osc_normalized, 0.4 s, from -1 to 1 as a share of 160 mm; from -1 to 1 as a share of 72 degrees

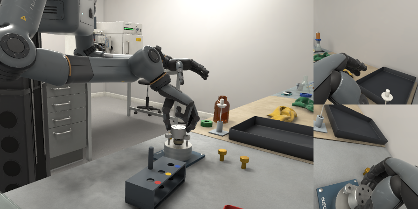R 443 -191 103, 0 0 -100, 100 -3 0, 41, tips 17 18 124, 26 74 125, 6 75 125, -14 43 57. L 541 152 216, 43 -64 -64, -90 -29 -32, 96, tips 17 13 122, 29 -106 123, 6 -107 125, -18 -107 121. Base. Camera 342 -971 337, 4 98 -21, 100 -3 4

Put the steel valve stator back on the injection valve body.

[0.001, -0.001, -0.067, -0.003, -0.004, -0.010, 0.48, 0.005, 0.071, -0.018, -0.006, -0.032, -0.006, 0.000, -0.031, -0.008, 0.000, 0.000, 0.000, 0.000, 0.000, 0.000, 0.000, 0.000, 0.000, -1.00, 0.000, 0.000, 0.000, 0.000, 0.000, 0.000, 0.000, 0.000, 0.000, 0.000, 0.000, 0.000, 0.000, 0.000, 0.000]
